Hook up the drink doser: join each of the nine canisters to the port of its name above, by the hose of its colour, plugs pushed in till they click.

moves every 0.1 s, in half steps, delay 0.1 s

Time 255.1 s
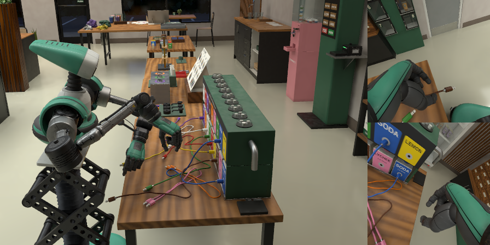C521 R487654583500600500599500488013t515527625i515567625m506543574r490540566l479539559e402634533 L434695606456590496497503600013t515473624i515433625m507457574r490459566l479461560e443660714

L468556448499532507500e491508420
L481536476499518504500e492506460
hold
hold
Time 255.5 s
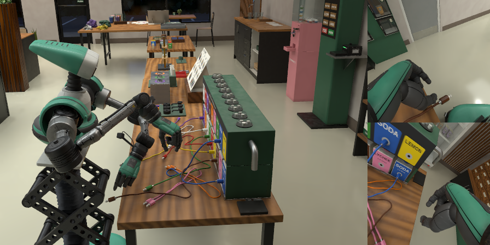C521 R487654583500600500599500488013t515527625i515567625m506543574r490540566l479539559e402634533 L429703599453588503513503599013t515473624i515433625m507457574r490459566l479461560e442661703

hold
L503500500
hold
L500500500
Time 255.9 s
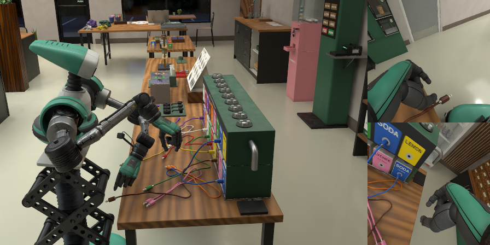C521 R487654583500600500599500488013t515527625i515567625m506543574r490540566l479539559e402634533 L429703599453588503512503599013t515473624i515433625m507457574r490459566l479461560e442661703

L496502502500498497500
L491508508499494492500
L487514513498488483500
L484522516499482479500
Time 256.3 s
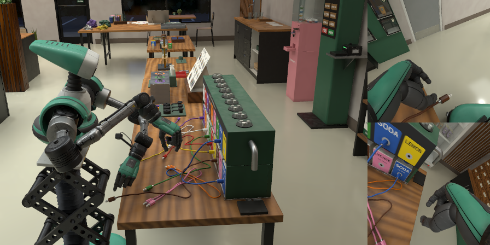C521 R487654583500600500599500488013t515527625i515567625m506543574r490540566l479539559e402634533 L428705600458591501508503600013t515473624i515433625m507457574r490459566l479461560e443660707

L482530516498480477500
L482538516501480477500
L483538514499480479500
L487534510500484482500
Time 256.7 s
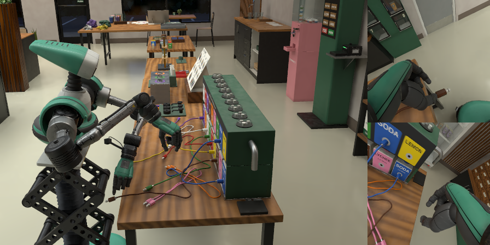C521 R487654583500600500599500488013t515527625i515567625m506543574r490540566l479539559e402634533 L425712603475597495493504600013t515473624i515433625m507457574r490459566l479461560e444658713

L492524506500490487500
L496512502e501496498
L499504502501498498500
hold
